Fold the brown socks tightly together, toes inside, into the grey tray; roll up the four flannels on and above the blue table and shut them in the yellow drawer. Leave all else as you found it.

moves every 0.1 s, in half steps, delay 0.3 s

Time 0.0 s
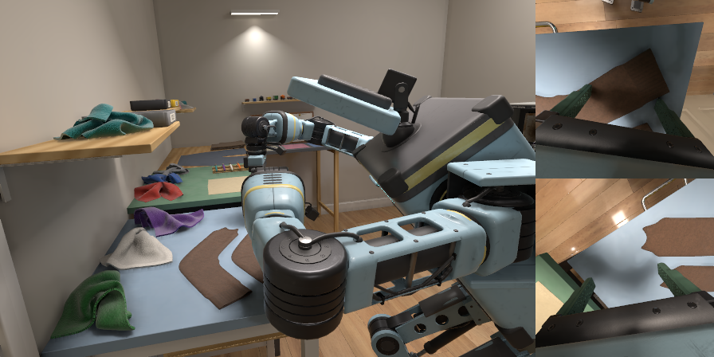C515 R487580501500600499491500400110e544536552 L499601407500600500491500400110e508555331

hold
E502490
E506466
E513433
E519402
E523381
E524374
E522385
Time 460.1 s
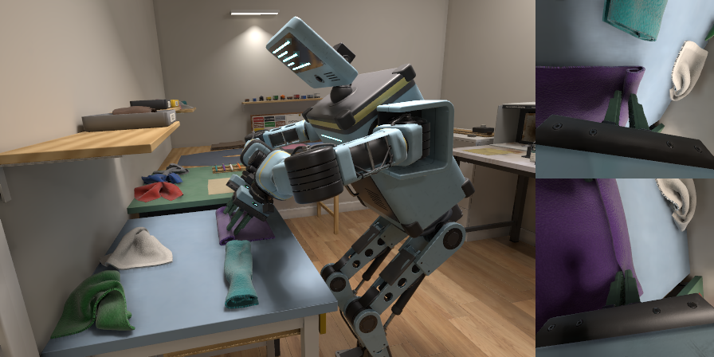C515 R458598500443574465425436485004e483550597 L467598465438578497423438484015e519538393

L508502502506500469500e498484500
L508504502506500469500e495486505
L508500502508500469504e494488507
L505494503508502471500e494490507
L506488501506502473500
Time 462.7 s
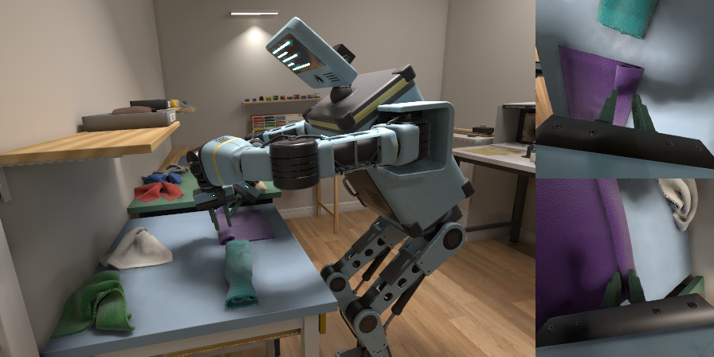C515 R458598500444575465424437484012e482550597 L461594464515598514404518480027e511535405

R508502502506500473504 L498500500
R508502502506500469500e493478493 L496502499
R508502502506500469504e493478493
R508502502507500467500 L496504499
R508502502507500467500 L496506499
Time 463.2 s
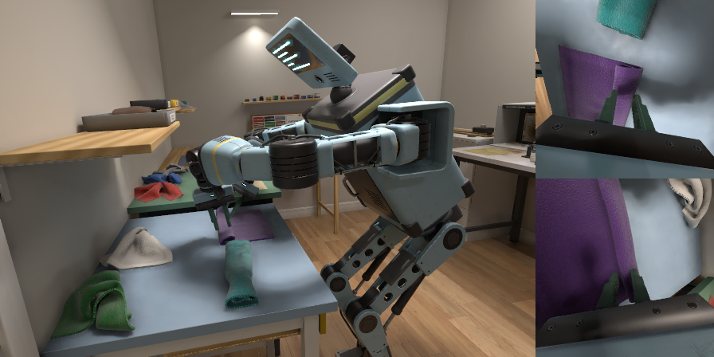C515 R459598501454583468417447483023e482548596 L461594464515598513404518480027e511535406

R506494501506500471500 L496508499
R504486501505500475500 L496510499
R502480498502500478500 L496512499
R500478500504500478500 L498514500
R492484498504500478500 L500512500
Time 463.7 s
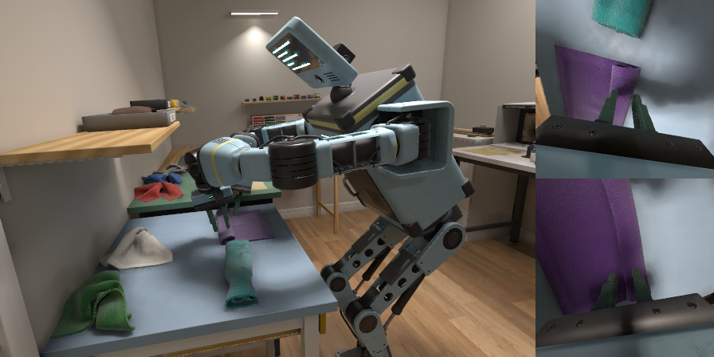C515 R461598501481595474405475480027e480544593 L460595464515598513404518480027e510535406

R482494496504500478500 L500510500
R478500498504500480500 L500508500
R476500495504500482500 L500506500
R476500495504500482500 L502504500
R478500496504500482500 L502504500
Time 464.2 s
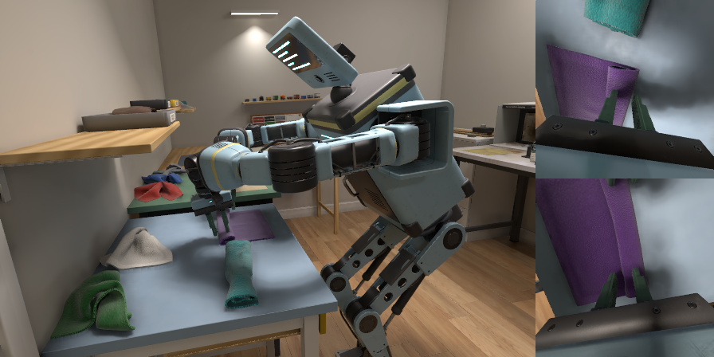C515 R458594501503597478402498480027e478542587 L460598464515598513404518480027e510537407

R482504496503500484500
R488510498503500486500 L500504500
R494520499502500490500
R498524500
R500522500
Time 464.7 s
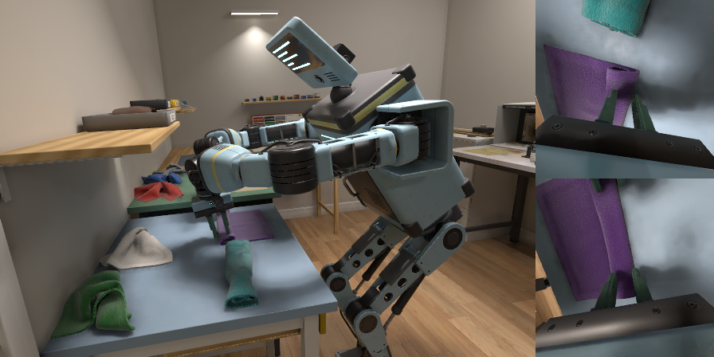C515 R453594499517597481403513480027e477542580 L460599464515598513404518480027e510538407

R500516500
R500510500
hold
R500500500
hold
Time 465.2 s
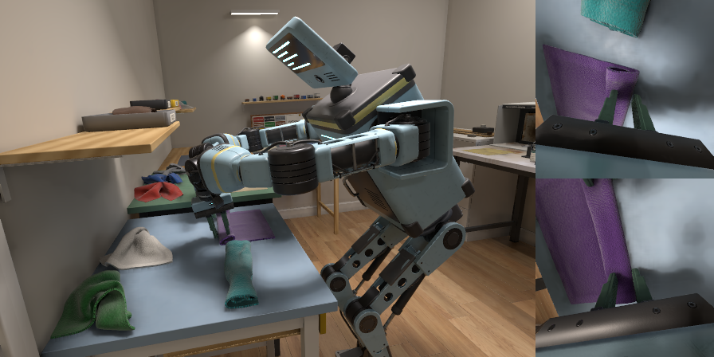C515 R452599499522596482404518480027e477545578 L460600464515598513404518480027e510538407

hold
R500502500 L500502500
L500504500
L500504500
R500502500 L500504500
hold
R500504500500500500496 L502502500500498500496
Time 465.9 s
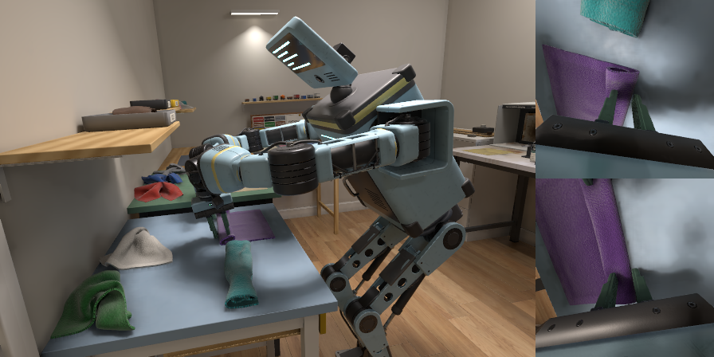C515 R452600499522596482404518480027e477545578 L460600464515598513404518480027e510538407

R502502500 L502502500
R504502499500500500490 L502502500500500500490
R504502501500500500490 L504502501500500500490
R504502501500500500497 L506502501500500500497
R504502501
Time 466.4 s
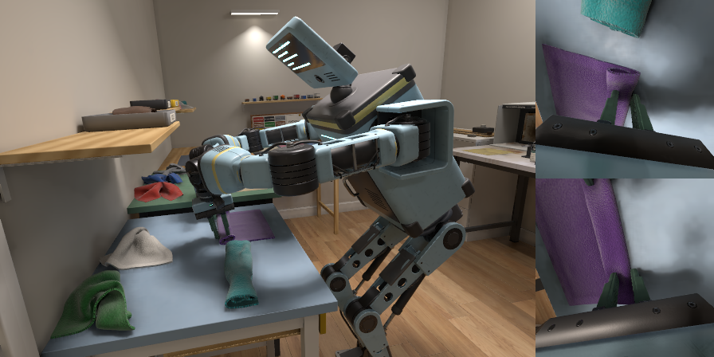C515 R453600499522596482404518480023e477546578 L460600464515598514404518479023e510538407

R504502501500500500496 L504502501500500500494
R504502501 L504502501500500500494
R504502501 L504502501
R506502501 L506502501
hold
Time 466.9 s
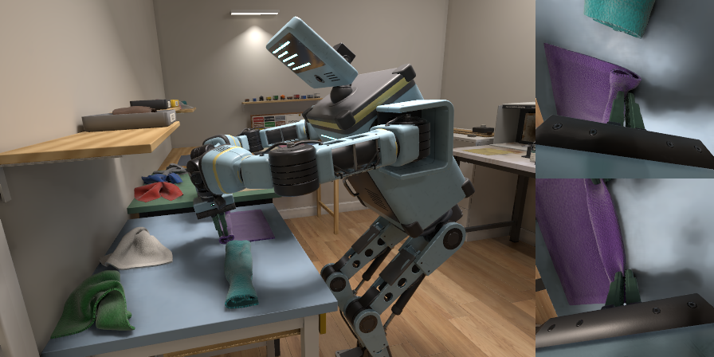C515 R454600499522596481404518480005e477546579 L461600464515598514404518480005e511538406

R502502500 L504504501500500500490
hold
L500502500
L500502500
hold
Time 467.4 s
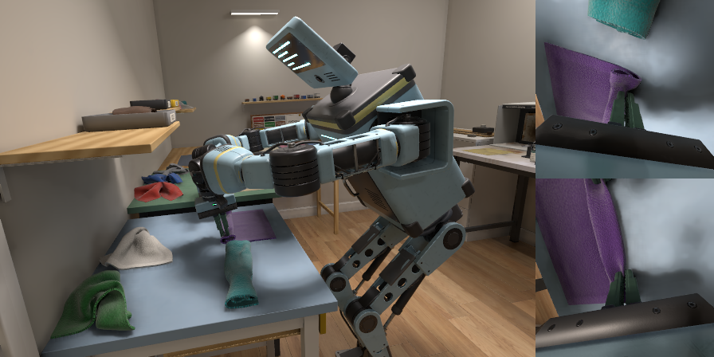C515 R455600499522596481404518480005e477546579 L462600464515598514404517479004e511539405

hold
R500498500499500506500 L500498500499502504500
R500490500498500510500 L502492500498502510500
R500484500498500518500 L502484500496500518500
R500480500497500524500 L502480500495500524500
R502480500495500525500 L504480501495500525500
R504484501493500525500 L506484501495500525500
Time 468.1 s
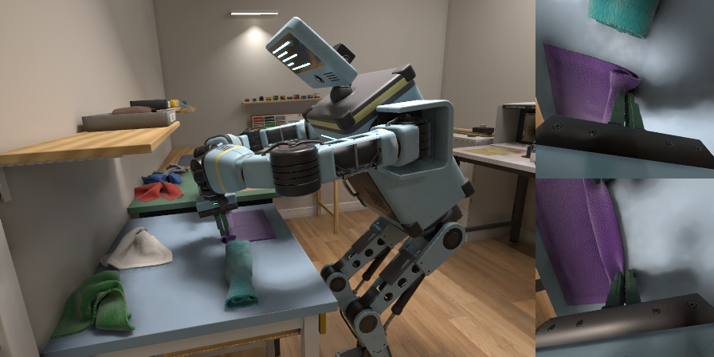C515 R455599500518596481403514480005e477545581 L462600464512598513403514480004e512538404

R506488501495500525500 L508488502494502527500
R508490502495500525500 L508490502494500527500
R510492502494500527500 L510494502494500527500
R512496502495500525500 L510496502495500525500e509488487
R512498502495500525500 L512498502495500525500
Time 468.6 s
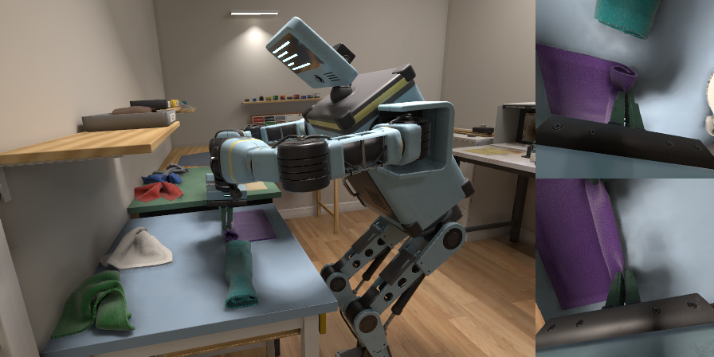C515 R456595500495597476403490480005e478543588 L464595465488599508402490480004e515534398

R512500502495500525500 L512500502494500527500
R514502503494500527500 L514500503494500527500
R514502503494500527500 L514502503494500527500
R514504503495500525500 L514504503495500525500
R514508503495500525500e505510505 L514506503495500525500
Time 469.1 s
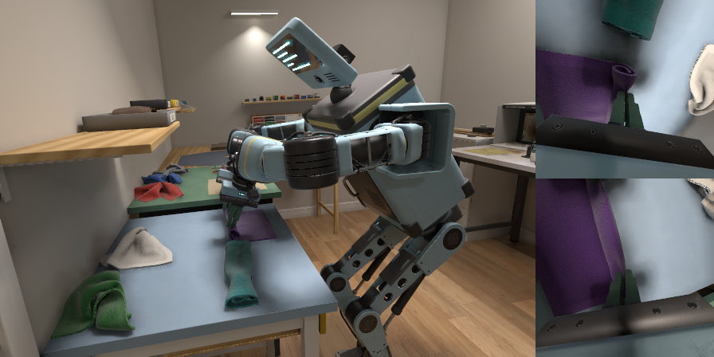C515 R459594500472592471408466481005e480543594 L466594465464593503408465481004e518532394

R514510503497500526500 L514510503494500527500
R514512503495500525500 L514514503493500525500
R512512502496500518500 L512512502496500518500
R510510502498500510500 L508510502498500510500
hold
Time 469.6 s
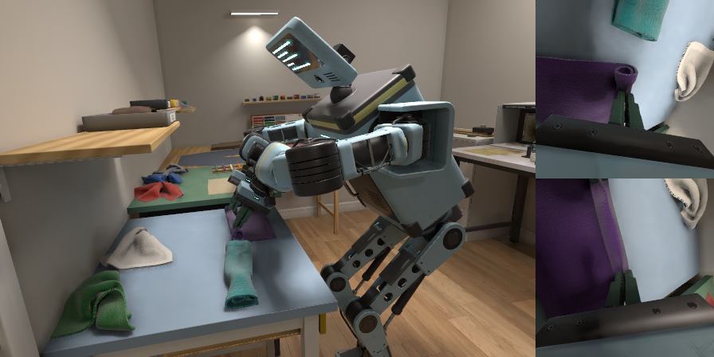C515 R462595501450580467420443483005e482546596 L470595466442582499420443484004e519536393

L502502500500500502500
hold
hold
L500500500500500500509
L500500500500500498510
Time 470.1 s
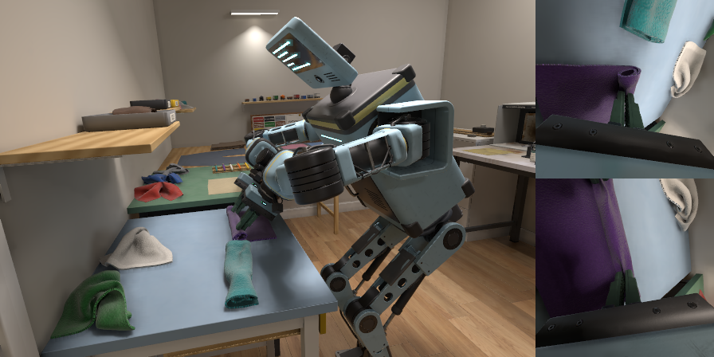C515 R465597502443575466425436484005e482550597 L472597466435576497425435485004e519539393

L498500500501500496505
L498500500501500494500
L500500500502500492504
L502498500502498488509
L502498500504498480500e498480502
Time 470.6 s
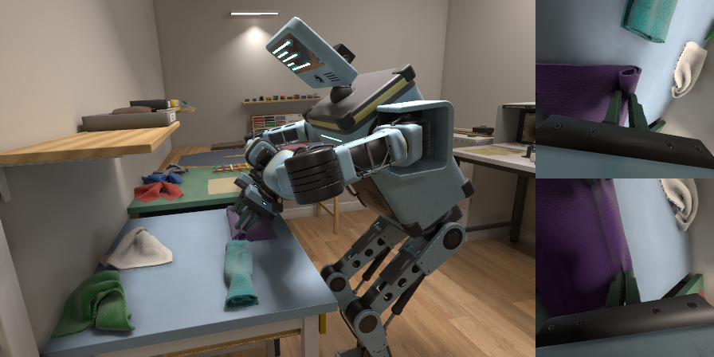C515 R465597502443575466425436484005e482549597 L472597466436577498424437485012e519538393

L504498501506500473504
L504496501506500469500
L504494501507500467505
L504490501507502467500
L504486501507502467500
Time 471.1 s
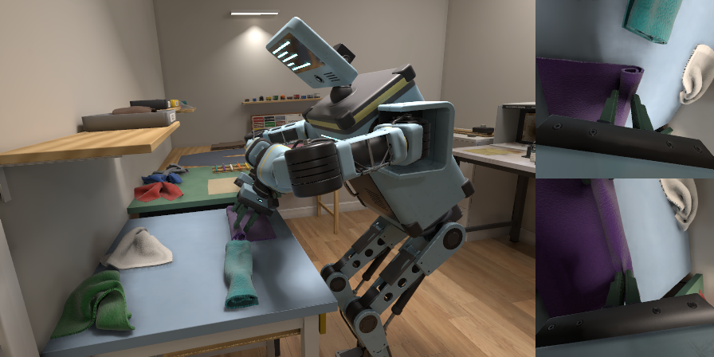C515 R465597502443575466425436484005e482549597 L473597467452588500414453482023e519534393

L500482500507500467500
L496480499506500469500
L494486499506500469500
L490492498506500469500
L484498497506500469500
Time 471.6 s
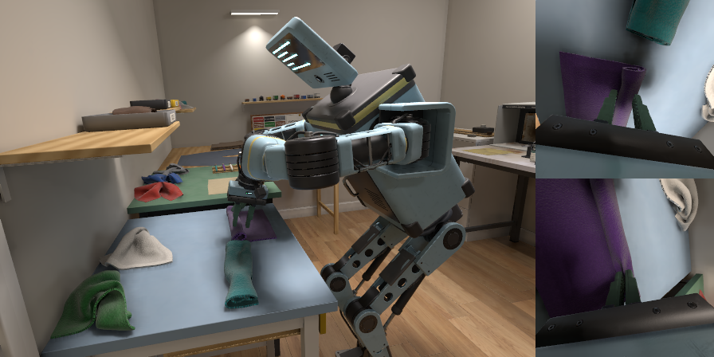C515 R465597502443575466425436484005e482549597 L474594467478597506404479480028e518532394

L482500496506500469500e482504527
L484502497505500476500
L488500498503500484500
L494500499502500492500
hold
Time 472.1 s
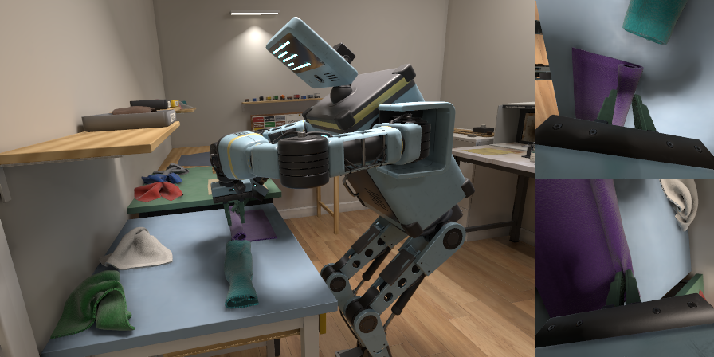C515 R465597502443575466425436484005e482549597 L470592466510599512403512480028e514533401

hold
L500506498
L498512498500498500500
L498518500
L498522500
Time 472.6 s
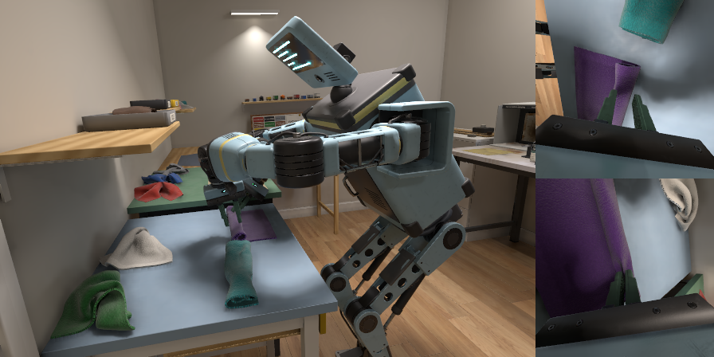C515 R465597502443575466425436484005e482549597 L469592466515598514403517480028e513533402

L498524500
L500522500
L502518500
L502514500
hold
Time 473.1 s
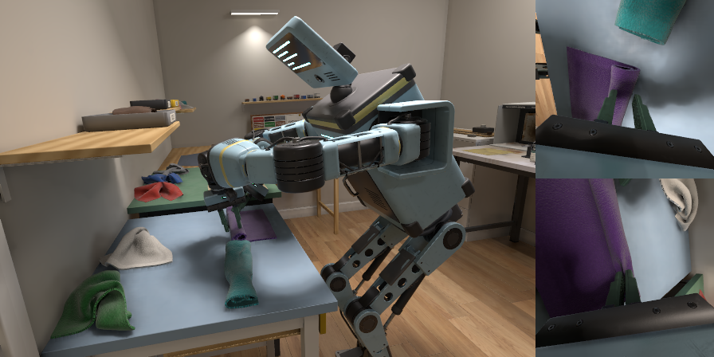C515 R465597502443575466425436484005e482549597 L468597466515598514404518480028e513537402

hold
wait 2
L500502500
L500504500
hold
hold
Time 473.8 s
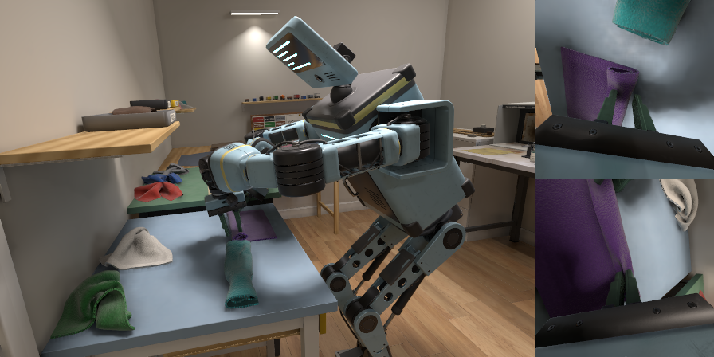C515 R465597502443575466425436484005e482549597 L469599466515598514404517480028e513537402

L500502500
L500502500500500500494
L502502500
L504502501500500500493
L504502501
L504502501500500500491
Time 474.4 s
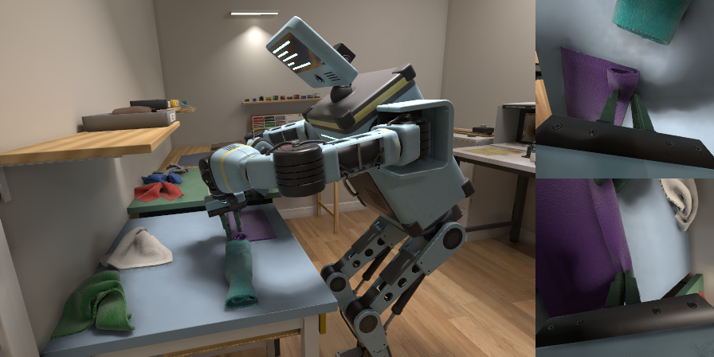C515 R465597502443575466425436484005e482549597 L469600466515598514404518480023e513538402

L504502501500500500491
L506502501500500500496
hold
L506504501500500500495
L506504501500500500495
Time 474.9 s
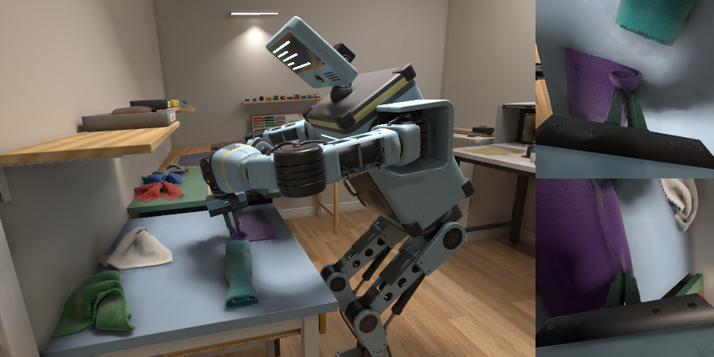C515 R465597502443575466425436484005e482549597 L470600466515598514404517479010e513538402

L504502501
hold
L502504500
hold
hold
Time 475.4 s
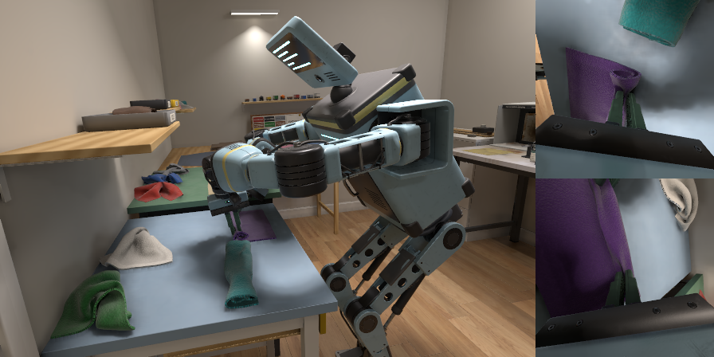C515 R465597502443575466425436484005e482549597 L470599466514598514404517479008e514538401

hold
R500500500500500500497
R500500500500500498505
R500500502
R498500502501500496506
R500500500502500492500
R502500500502500488504
R504500501504500478500
R504498501506500471504
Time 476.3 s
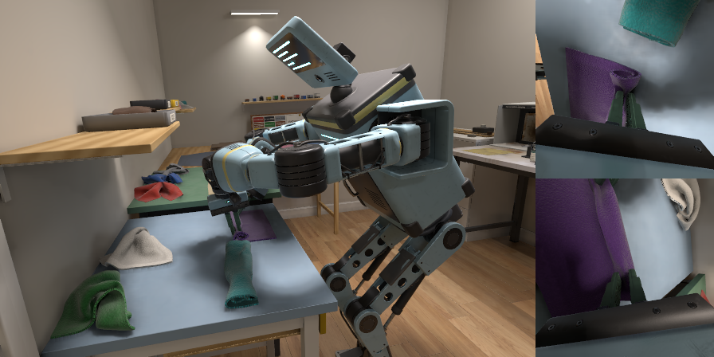C515 R464597502446577466423438484015e482549597 L470599466514598514404517479008e514538401

R504496501506500469500
R504494501507500467505
R504490501507500467500
R504486501507500467500
R500484500506500469500e492478488
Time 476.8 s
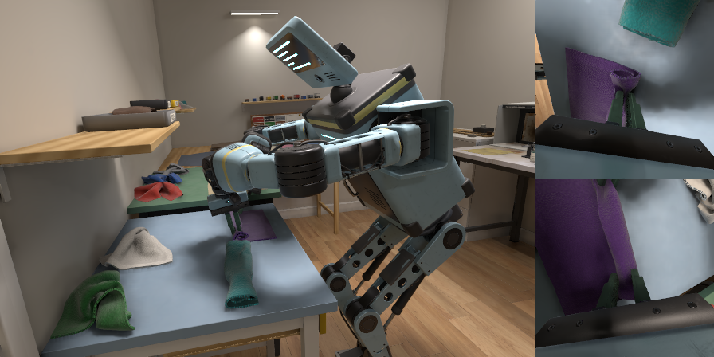C515 R465597502464589470411458482028e481545596 L470599466514598514404517479008e514538401

R496480499506500469500
R492486498506500469500
R488492498507500467500
R484498497507500467500 L502504500
R483500494506500469500
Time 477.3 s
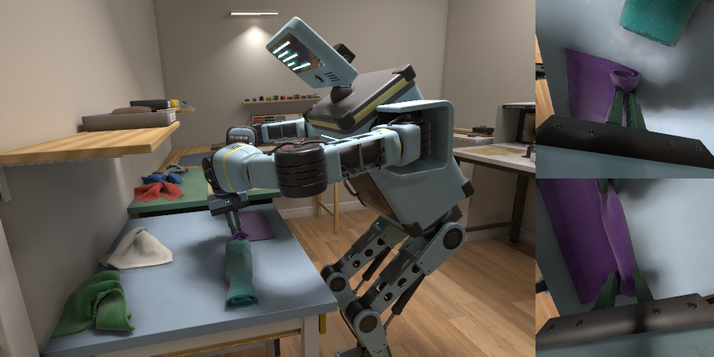C515 R465592502496597477402491480028e479540592 L470599466514598514404517479008e514538401

R484502497505500476500
R488500498503500484500
hold
hold
hold
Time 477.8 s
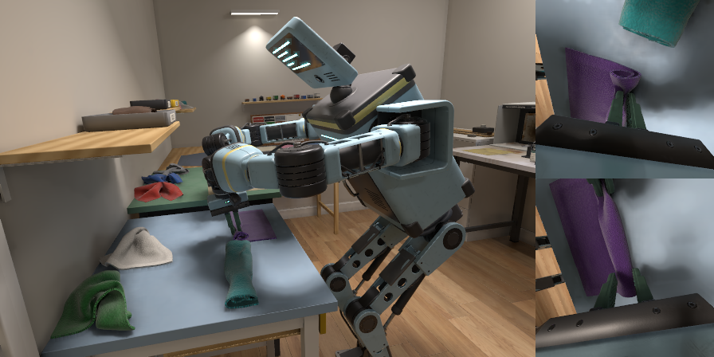C515 R461592501519596481403515480028e478541585 L470599466514598514404517479008e514538401

R498506500
R496512499
R496518499
R496522499498500500500
R496524499
